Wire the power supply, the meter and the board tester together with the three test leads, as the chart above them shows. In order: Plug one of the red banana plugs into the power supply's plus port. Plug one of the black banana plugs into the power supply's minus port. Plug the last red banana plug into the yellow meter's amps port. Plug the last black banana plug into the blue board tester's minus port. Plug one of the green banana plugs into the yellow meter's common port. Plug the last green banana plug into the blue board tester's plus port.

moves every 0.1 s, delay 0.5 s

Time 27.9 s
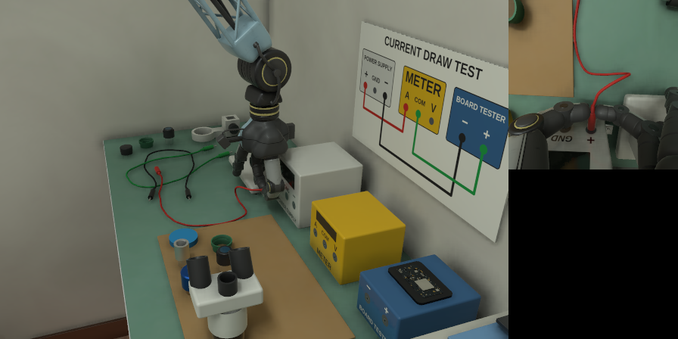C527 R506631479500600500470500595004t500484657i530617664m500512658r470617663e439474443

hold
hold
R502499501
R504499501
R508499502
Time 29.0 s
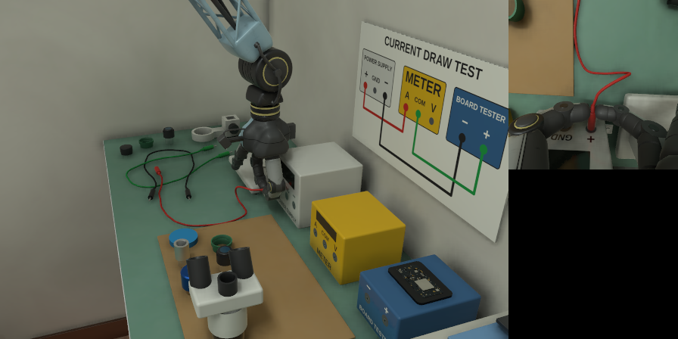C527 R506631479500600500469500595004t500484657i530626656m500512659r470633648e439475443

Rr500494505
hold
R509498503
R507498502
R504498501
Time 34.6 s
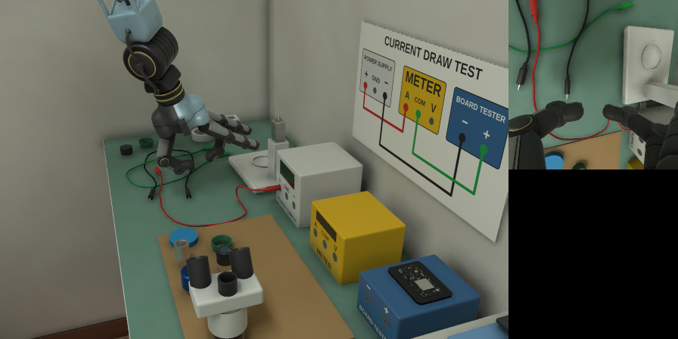C527 R470619491525594522593470523026t500474658i530625656m500524660r470622659e415449444

R493504504496515507500e472517530
R492505504494518508500e470522533
R491506505494518508500e474523530
R492508504494517507500e481524526
R494508503494515506500e486522521
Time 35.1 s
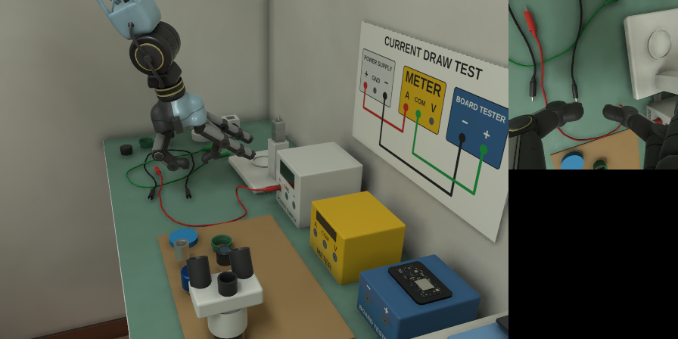C527 R467620492519597515598480505026t500474658i530625656m500524660r470622659e399453460

R496507502495512505500e491519516
R497506502497508503500e495514511
R498506501499504502500
hold
hold
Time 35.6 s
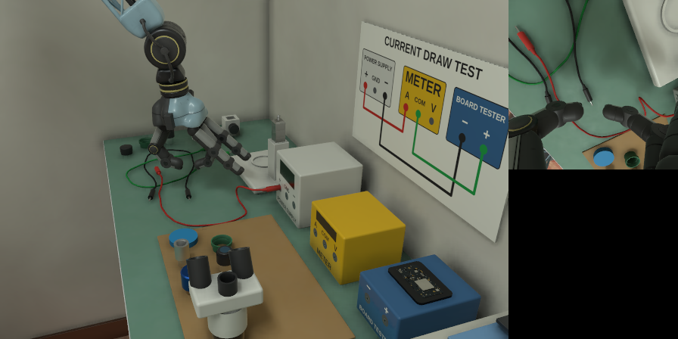C527 R463623494508600502597493476026t500474658i530625656m500524660r470622659e386463475

R500500500500500500500
hold
hold
R500504500
R499509500
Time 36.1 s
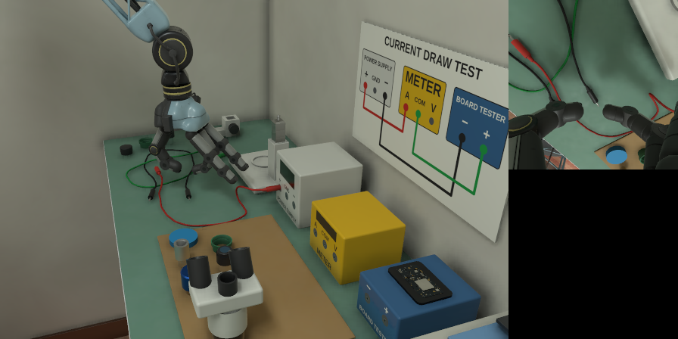C527 R462626495503600497594496467026t500474658i530625656m500524660r470622659e384470480

R499517501
R499524501
R499527501
R500524500
R499517500
R500511500500500499500
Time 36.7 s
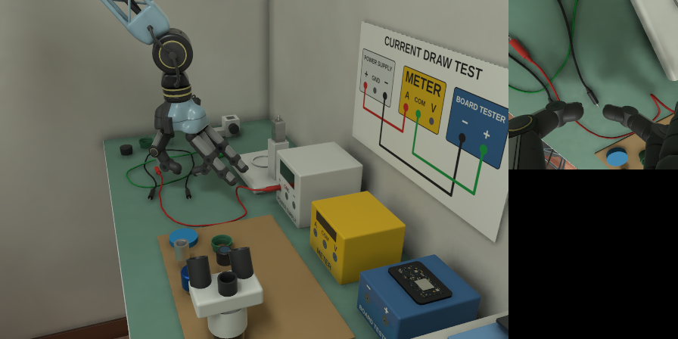C527 R462628495503600497594496467026t500474658i530625656m500524660r470622659e385471481

R500506500
hold
Rt500499502
hold
Rr500503498
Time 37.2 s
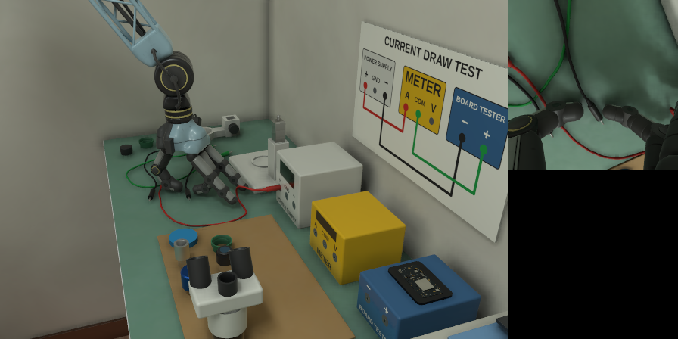C527 R461640495503600497594496467026t500474658i530625656m500524660r470622659e389478483

Rt500503502m500496501
Rt500504501m500495500
hold
Rt500503501m500495500
Rm500495500
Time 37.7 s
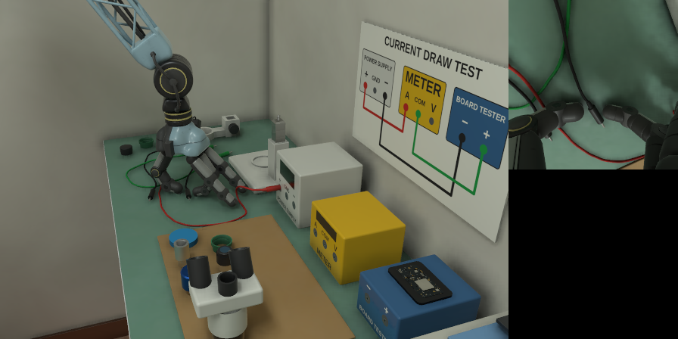C527 R461640495503600497594496467026t500475656i530625656m500524660r470622659e390479483

Rt500502501m500495500
Rt500503501m500495500
Rm500495500
Rt500503501m500495500
Rt500503499i500498502m500492496r500498502
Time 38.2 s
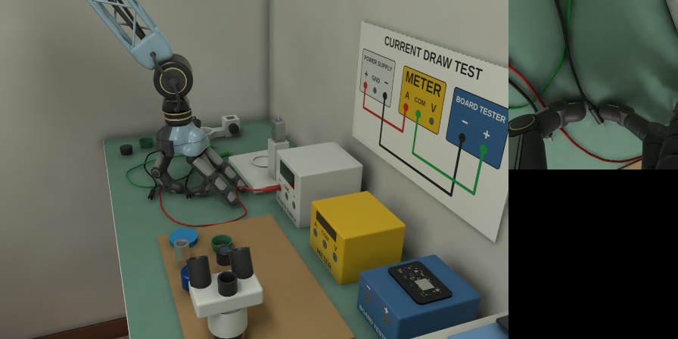C527 R461640495503600497594496467017t500478657i530625656m500518660r470624657e390479483

Rt500511494i500495504m500481487r500493506
Rt500518489i500492506m500472478
Rt500518490i500492506m500474481r500492506
Rt500519491i500492506m500473481r500492506
Ri500492506r500492506
